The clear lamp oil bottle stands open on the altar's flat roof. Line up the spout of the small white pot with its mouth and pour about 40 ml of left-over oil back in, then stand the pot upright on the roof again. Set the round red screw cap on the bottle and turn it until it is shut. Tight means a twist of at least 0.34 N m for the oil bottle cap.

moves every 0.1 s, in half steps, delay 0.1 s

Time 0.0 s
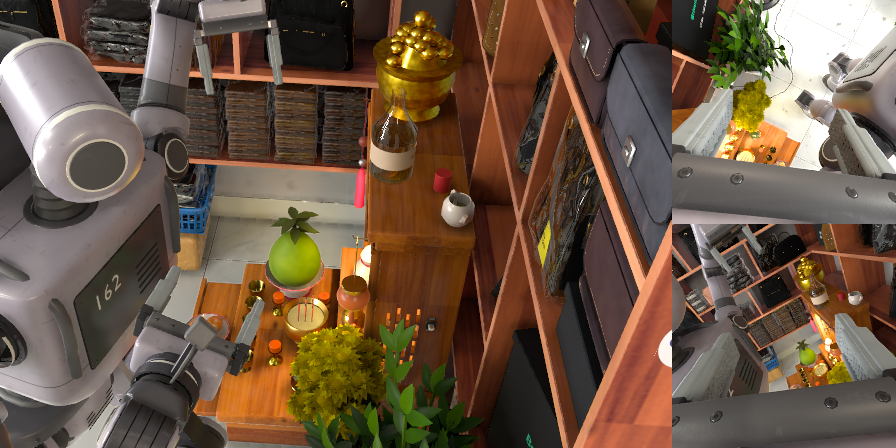C540 R472662409521507598594527478094e426720342 L469650506516590459403507476094e433647576

hold
L502500501
L507498507497496501500
L520496517493488500500
L536494530488478500500
L550494541485470502500
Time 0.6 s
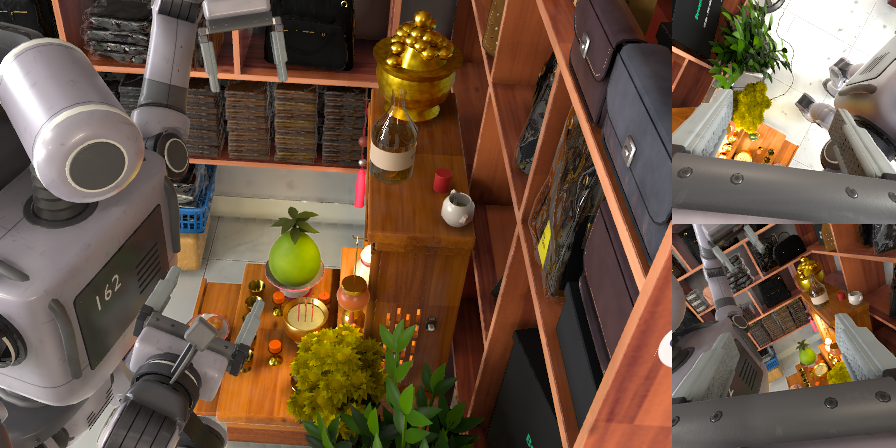C540 R472662409521507598594527478094e426720342 L472650508518589458405506470094e433648577

L563494554482464503500
L575500568478456505500
L587508583474448507500
L596520596472442511500
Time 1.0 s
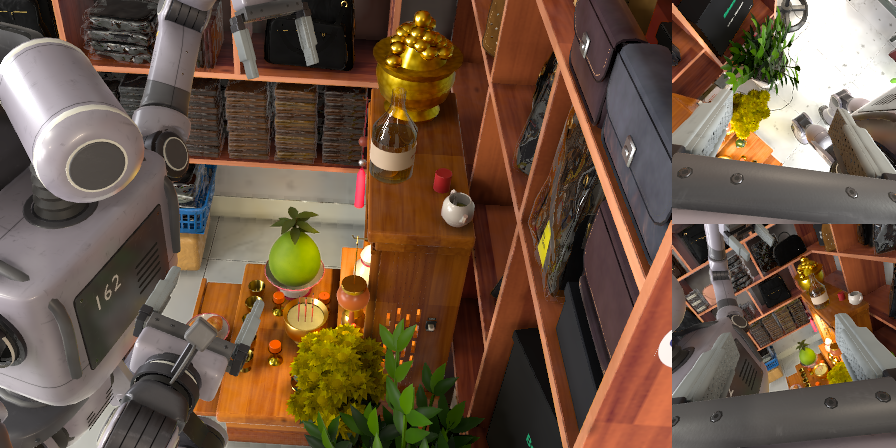C540 R472662409521507598594527478094e426720342 L485649520528583452417497445094e435654581

L604534605470438514500
L609552613469436519500
L612572615471434524500
L614594612473432528500
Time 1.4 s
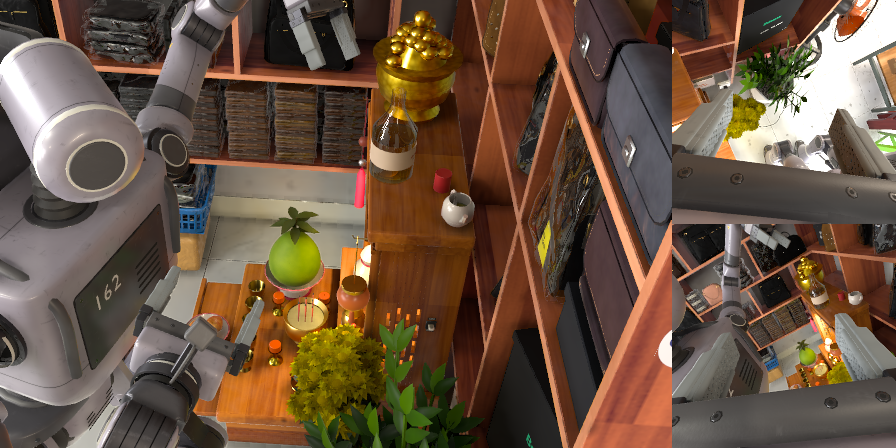C540 R472662409521507598594527478094e426720342 L504655538540576449444476421094e439667587

L612616603478432531500e539568510
L605632592483434534500e550568503
L600644577487436536500e559566497
L594652561493438538500e560562491
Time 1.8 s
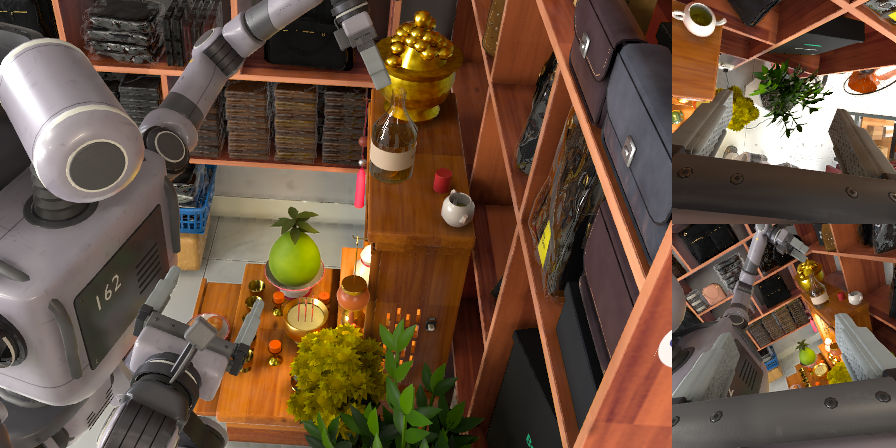C540 R472662409521507598594527478094e426720342 L530681561545579457499453412094e448681589

L586654544501442536500e561554482
Re502500501 L577652532508448536500e564548474
L568644519513452532500
L564626512521456527500
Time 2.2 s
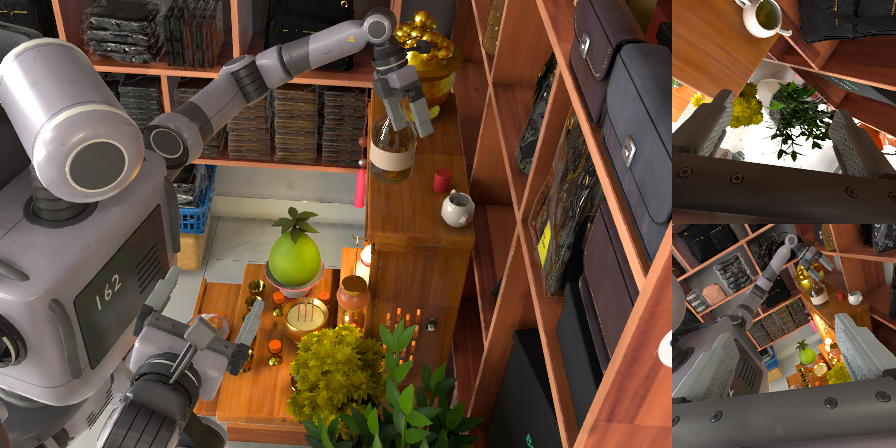C540 R472662409521507598594527478094e427720342 L547712570536589474544459420094e460693585

L553610505527460521500e558528463
L549590500530464516500e556518460
L545570500531468510500e551510461
L540554499532474506500e548504461
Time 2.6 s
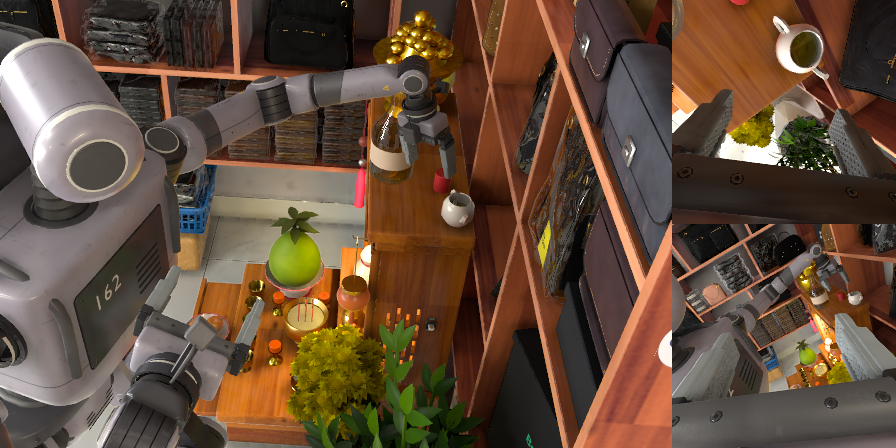C540 R472662409521507598594527478094e427720342 L559734570526597499570481431094e473699577

L537536502531478503500e541504462
L533522500529482499500e534504465
L529514499525486497500e528500470
L523506500521490497500e522496476
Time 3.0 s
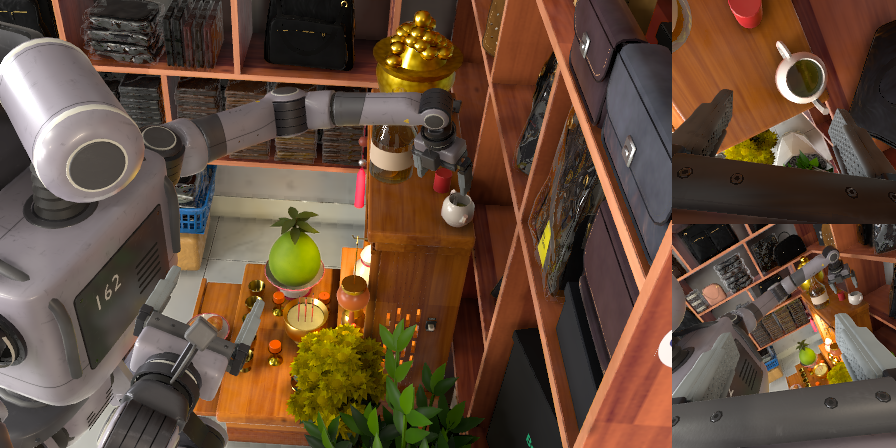C540 R472662409521507598594527478094e427720343 L566740570523595521579494439094e482700569

L519500500517492496500e517498480
L513498499512496496500e512496489
hold
L502500501
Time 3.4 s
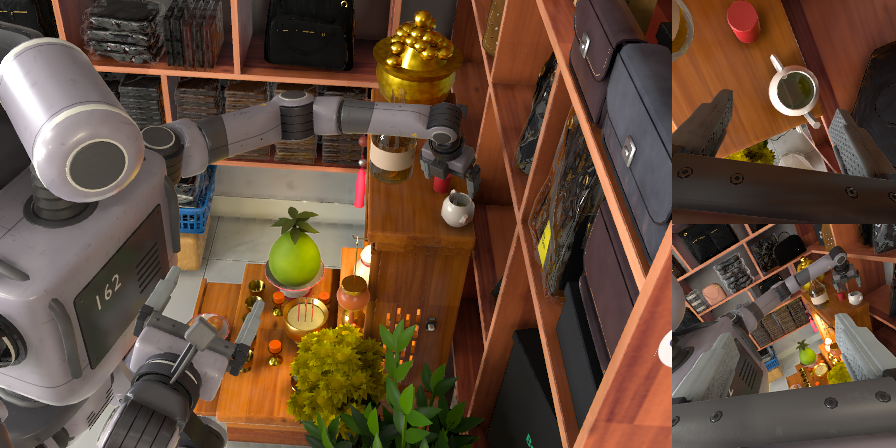C540 R472662409521507598594527478094e427720343 L570741570524591535583500444094e486700565

L499500502500500500500
L500500500
hold
L502504501
L503512502
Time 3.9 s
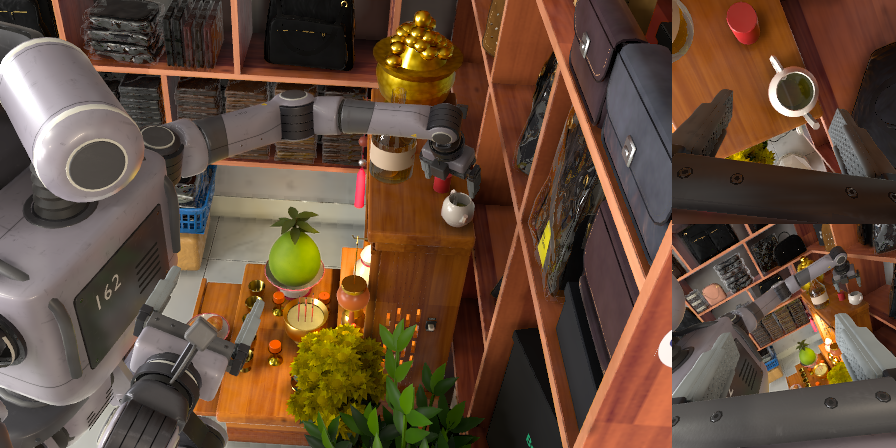C540 R472662409521507598594527478094e427720343 L570741570524591535583500444094e486699565

L508526505
L515544510
L520560513
L524566515500502500500
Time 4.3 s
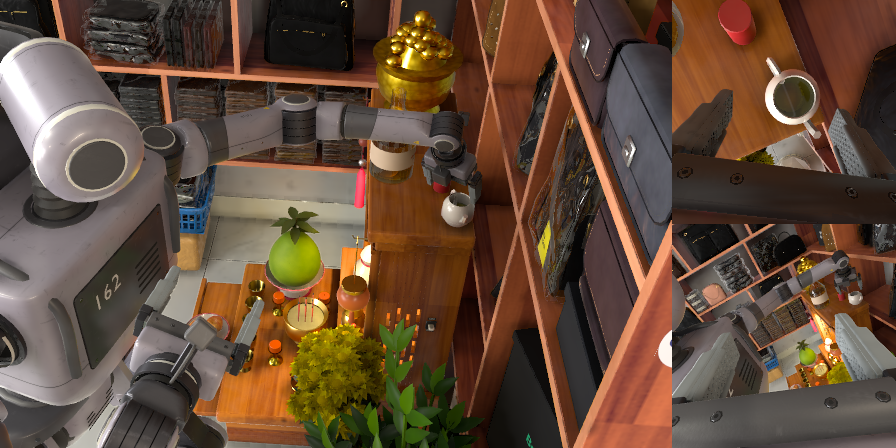C540 R472662409521507598594527478094e427720343 L572748572524591535583500444094e487701563

L521564516
L517554515
L512546515501500498495
L509534513
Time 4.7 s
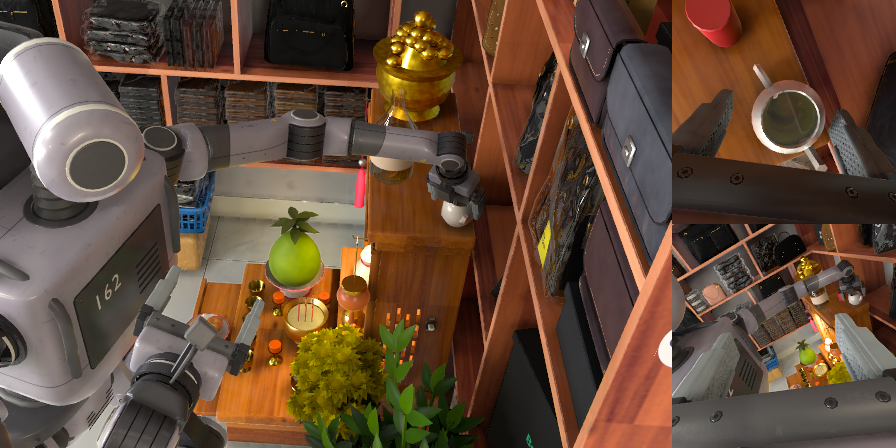C540 R472662409521507598594527478094e427720343 L576760575524591534582500443094e491705558

L505522508
L502510504
L500502500
hold
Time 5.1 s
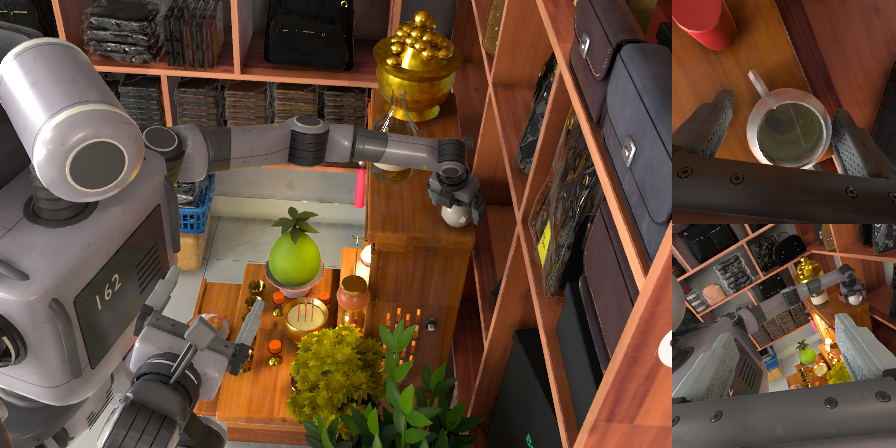C540 R472662409521507598594527478094e427720343 L577764576524591535582500443094e492707555

hold
L500500500500500500495
hold
L500500500500500500495
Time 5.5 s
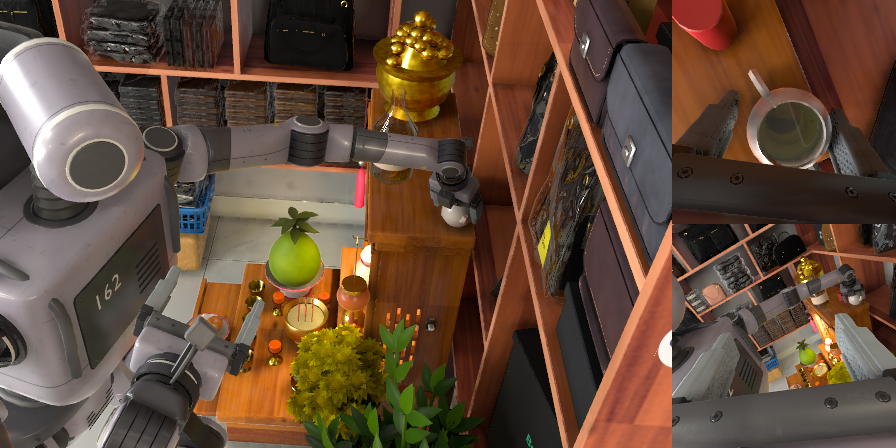C540 R472662409521507598594527478094e427720343 L577765576524591535582500443084e492707555

hold
L500500500500500500495
hold
L500500500500500500495
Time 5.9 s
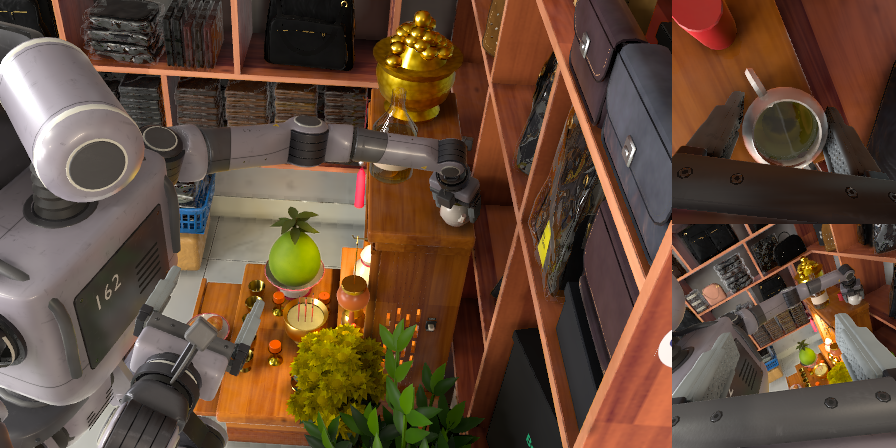C540 R472662409521507598594527478094e427720343 L577765576524591535582500443074e492707555

hold
L500500500500500500495
hold
hold
